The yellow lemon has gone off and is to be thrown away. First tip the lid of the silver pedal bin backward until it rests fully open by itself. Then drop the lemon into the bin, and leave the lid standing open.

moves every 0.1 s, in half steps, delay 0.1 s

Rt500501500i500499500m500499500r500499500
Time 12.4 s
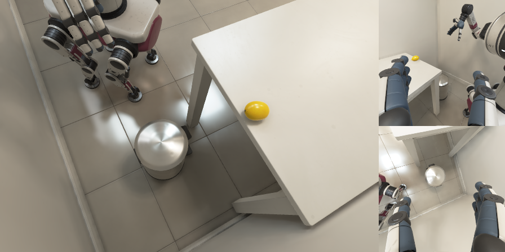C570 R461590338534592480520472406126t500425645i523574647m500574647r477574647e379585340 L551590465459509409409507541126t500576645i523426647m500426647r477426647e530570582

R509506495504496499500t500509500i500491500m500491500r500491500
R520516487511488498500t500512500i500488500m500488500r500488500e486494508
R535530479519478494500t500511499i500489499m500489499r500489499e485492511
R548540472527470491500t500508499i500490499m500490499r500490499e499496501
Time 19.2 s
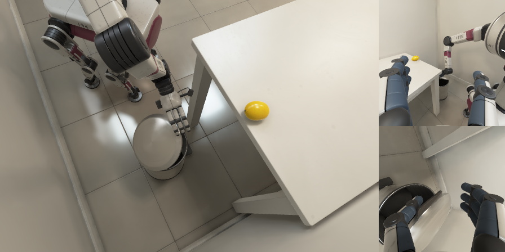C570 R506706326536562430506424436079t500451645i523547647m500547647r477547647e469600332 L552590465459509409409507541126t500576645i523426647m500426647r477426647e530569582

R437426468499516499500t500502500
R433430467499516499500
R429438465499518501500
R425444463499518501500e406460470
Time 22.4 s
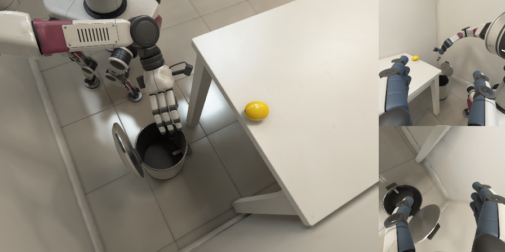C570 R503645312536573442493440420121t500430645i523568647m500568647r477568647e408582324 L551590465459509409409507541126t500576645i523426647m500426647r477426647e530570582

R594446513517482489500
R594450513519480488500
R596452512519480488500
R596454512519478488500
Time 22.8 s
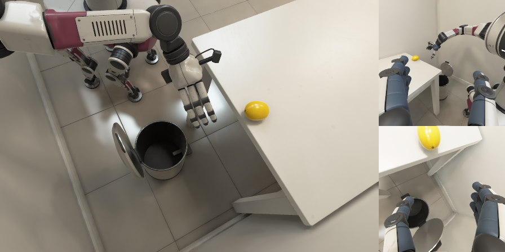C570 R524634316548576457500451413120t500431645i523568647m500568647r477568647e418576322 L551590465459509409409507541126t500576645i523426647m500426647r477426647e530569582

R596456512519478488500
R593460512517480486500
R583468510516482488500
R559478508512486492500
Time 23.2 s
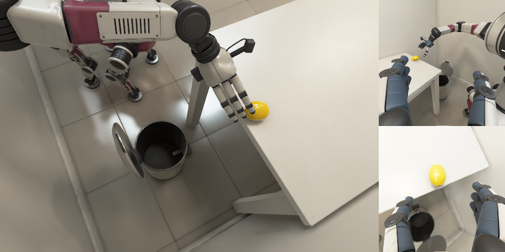C570 R544625319560576475510463408120t500431645i523568647m500568647r477568647e430568321 L551590465459509409409507541126t500576645i523426647m500426647r477426647e530569582

R537486504509492495500
R517494501504496496500
R508498500
hold
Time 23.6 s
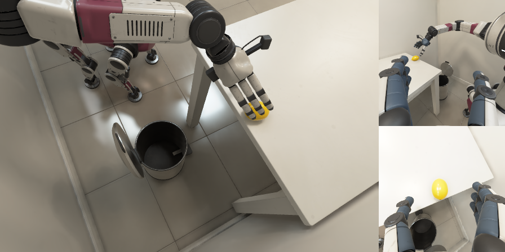C570 R551622320564575483514467407120t500431645i523568647m500568647r477568647e436565321 L551590465459509409409507541126t500576645i523426647m500426647r477426647e530569582

hold
hold
hold
R509520497t500503500i500497500m500497500r500497500
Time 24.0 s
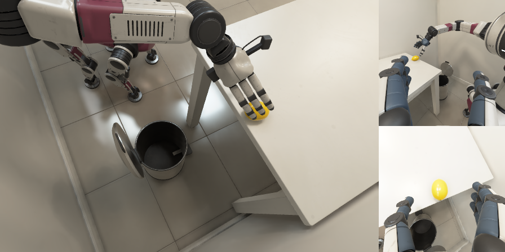C570 R552622320564575483514467407120t500431645i523568647m500568647r477568647e436565321 L551590465459509409409507541126t500576645i523426647m500426647r477426647e530569582

R519540494501498501500t500511500i500489500m500489500r500489500
R526554492i500489500m500489500r500489500
R527554491t500508499i500490499m500490499r500490499
R527552491499500501500t500505499i500490499m500490499r500490499
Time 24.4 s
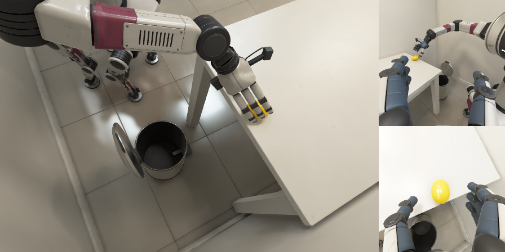C570 R556632318563576484515468406098t500441645i523556647m500556647r477556647e443566322 L551590465459509409409507541126t500576645i523426647m500426647r477426647e530569582

R527548491t500505500i500489500m500489500r500489500
R526540492t500506500i500488500m500488500r500488500
R521530494t500508500i500488500m500488500r500488500
R511516498t500509500i500488500m500488500r500488500
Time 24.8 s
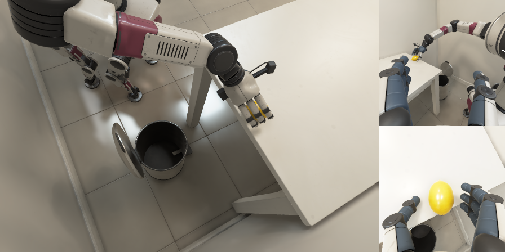C570 R562641316563576484515468407078t500447645i523543647m500543647r477543647e451567323 L551590465459509409409507541126t500576645i523426647m500426647r477426647e530569582

R504506499t500510500i500488500m500488500r500488500
Rt500510500i500488500m500488500r500488500
R500500500t500510500i500495500m500495500r500495500
Rt500510500i500495500m500495500r500495500
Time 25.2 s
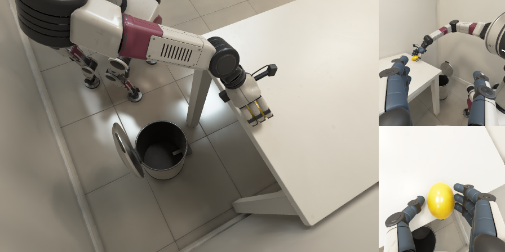C570 R562642316563576484515467407057t500456645i523530647m500531647r477531647e452567323 L551589465459509409409507541126t500576645i523426647m500426647r477426647e530569582

Rt500512500m500501500
Rt500505500i500499500m500499500r500499500
Rt500503499i500498499m500496499r500497499
Rt500507498i500496499m500491498r500494498
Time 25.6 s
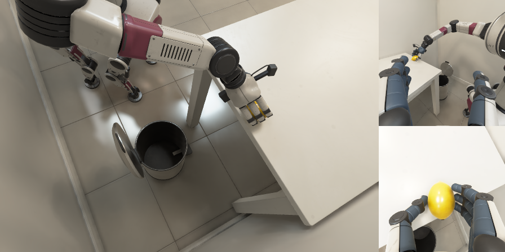C570 R562642316563576484515467407051t500463646i523528646m500532647r477529647e452567323 L551590465459509409409507541126t500576645i523426647m500426647r477426647e530569582

Rt500511497i500495499m500490498r500492498
R500494500
R500472500t500513498i500495500m500489499r500492499
R497448500500502500500r500491499
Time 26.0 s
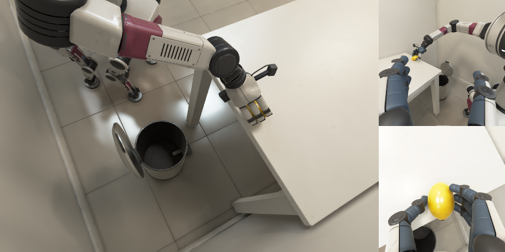C570 R562640316563576484515467407048t500464645i523522646m500530647r477528646e451566323 L552590465459509409409507541126t500576645i523426647m500426647r477426647e530570582

R482430498503510500500m500489498
R465430495507522499500i500498499
R445464491510536499500
R428504488513546499500e448520491
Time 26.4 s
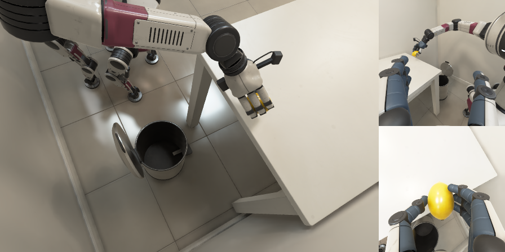C570 R555627315560576477500471404048t500464645i523520645m500529647r477527647e443564322 L551589465459509409409507541126t500576645i523426647m500426647r477426647e530569582

R418534486516550499500e445530491
R417548487516552499500e451530494
R417560493513548499500
R417568499510544499500
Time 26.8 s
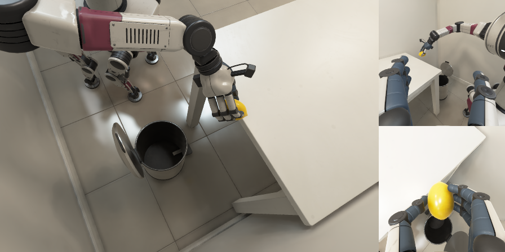C570 R538637312551579465465482408048t500464645i523520645m500529647r477527647e432570321 L552589465459509409409507541126t500576645i523426647m500426647r477426647e530569582

R421580503508540500500
R428584507506534500500
R430586510503528500500
R432588512501526499500
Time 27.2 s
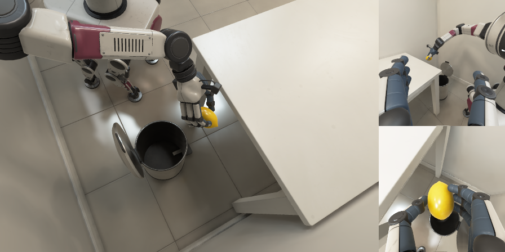C570 R521654313541580456443485419048t500464645i523520645m500529647r477527647e427575321 L551590465459509409409507541126t500576645i523426647m500426647r477426647e530569582

R434590515501524499500
R439592516501520499500
R441594516500520497500
R441594516500520497500
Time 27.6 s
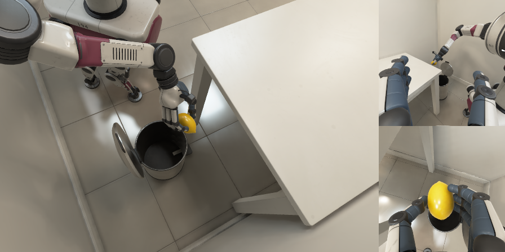C570 R508674316535580451430487429048t500464645i523520645m500529647r477527647e429579321 L551589465459509409409507541126t500576645i523426647m500426647r477426647e530569582

R444596516500518494500
R447596517500516494500
R450600517499514493500
R456600517497514491500
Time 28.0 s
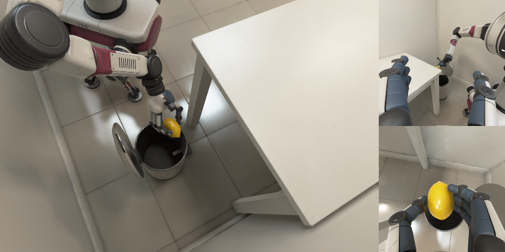C570 R498692319532578447423489437048t500464645i523520645m500529647r477527647e435584321 L551589465459509409409507541126t500576645i523426647m500426647r477426647e530569582

R461604514498512489500e546572517
R467604514498510486500
R473606512498508486500i500500501
R481606506498506489500
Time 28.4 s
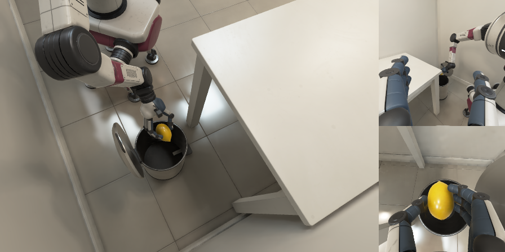C570 R490717322535573442417496445048t500464645i523520645m500529647r477527647e448603326 L551589465459509409409507541126t500576645i523426647m500426647r477426647e530569582

R489604497497504491500
R497600491499502493500i500499499
R503596486
R509590483500502500500
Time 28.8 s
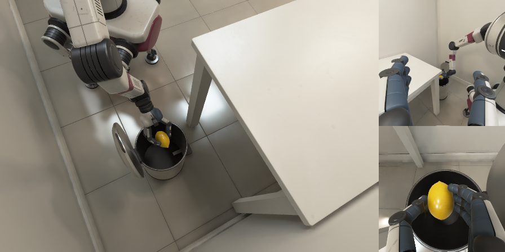C570 R488736321538571440416500446048t500464645i523520646m500529647r477527647e454617334 L551590465459509409409507541126t500576645i523426647m500426647r477426647e530569582

R510572485
R508550488
R503524492500500500500
hold
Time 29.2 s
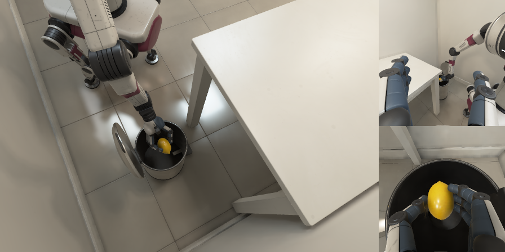C570 R490750318538571440415500447048t500464645i523520645m500529647r477527647e457630344 L551589465459509409409507541126t500576645i523426647m500426647r477426647e530569582

R501500499
hold
hold
R499498499t500510498m500492498r500494498
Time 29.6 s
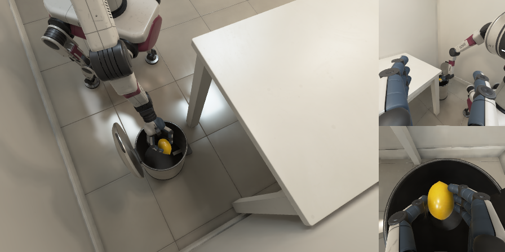C570 R490751318538571440415500447048t500464645i523520645m500529647r477527647e458631345 L552590465459509409409507541126t500576645i523426647m500426647r477426647e530569582

R499494499t500503500m500497500r500498500
R500494500t500499500i500501500m500501500r500501500
R500492500t500498500i500502500m500502500r500502500
R500488500t500497500i500504500m500503500r500503500
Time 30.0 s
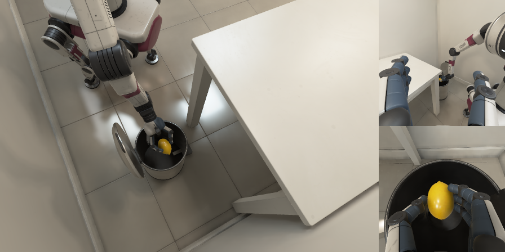C570 R490750318538571440415500447052t500462645i523521645m500531647r477529647e457630344 L551590465459509409409507541126t500576645i523426647m500426647r477426647e530570582

R499480501t500496500i500505500m500504500r500504500
R498462507t500489500i500520501m500513500r500515500
R495442513t500482500i500527502m500520500r500522500
R495420521t500478500i500530501m500525500r500526500
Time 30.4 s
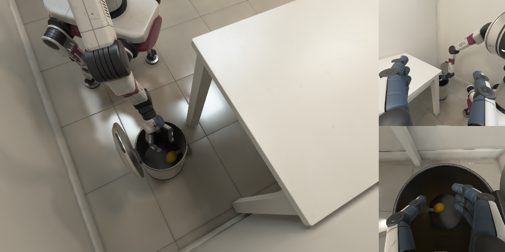C570 R490742319538571440415500447073t500453645i523539647m500543648r477542647e456623339 L552590465459509409409507541126t500576645i523426647m500426647r477426647e530570582

R496406528t500473499i500525500m500524499r500522499
R500400535t500481500i500524499m500518499r500522499e470434457
R503402541m500511500
R508408544i500510499m500509499
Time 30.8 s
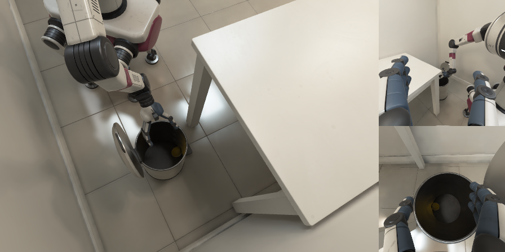C570 R489721327537571440415500447123t500428646i523570647m500569647r477571647e451609329 L551589465459509409409507541126t500576645i523426647m500426647r477426647e530569582

R511416544t500496500r500503500
R510434537t500497499r500502500
R508452526
R504476513
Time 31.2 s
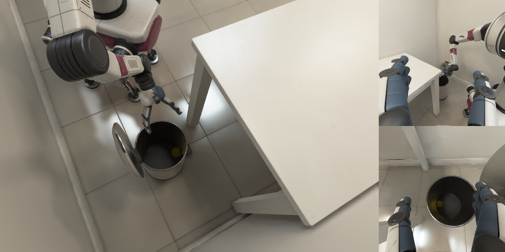C570 R491708334538571440415500447126t500425645i523574646m500573646r477574646e449603326 L551590465459509409409507541126t500576645i523426647m500426647r477426647e530569582

hold
Rt500499500
hold
hold
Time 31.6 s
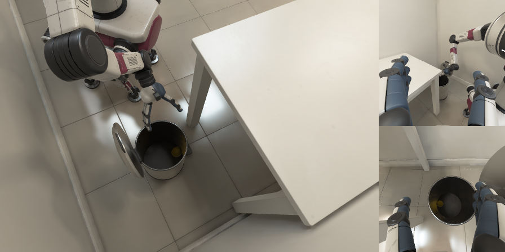C570 R491706335538571440415500447126t500424645i523574646m500574646r477574646e449602326 L551590465459509409409507541126t500576645i523426647m500426647r477426647e530569582

hold
hold
hold
hold
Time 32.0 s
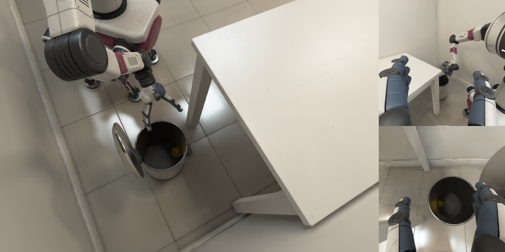C570 R491706335538570440415500447126t500424645i523574646m500574646r477574646e449602326 L551590465459509409409507541126t500576645i523426647m500426647r477426647e530569582

hold
hold
hold
hold
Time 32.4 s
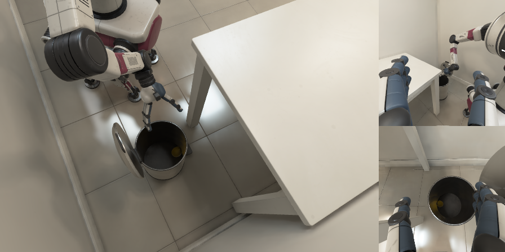C570 R491706335538571440415500447126t500424645i523574646m500574646r477574646e449602326 L551590465459509409409507541126t500576645i523426647m500426647r477426647e530569582

hold
hold
hold
hold
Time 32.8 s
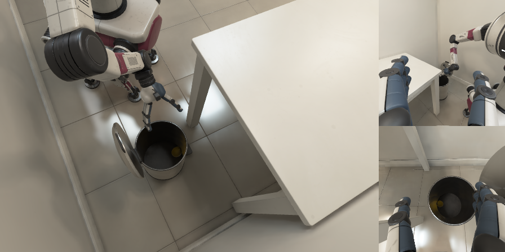C570 R491706335538571440415500447126t500424645i523574646m500574646r477574646e449602326 L551590465459509409409507541126t500576645i523426647m500426647r477426647e530569582

done
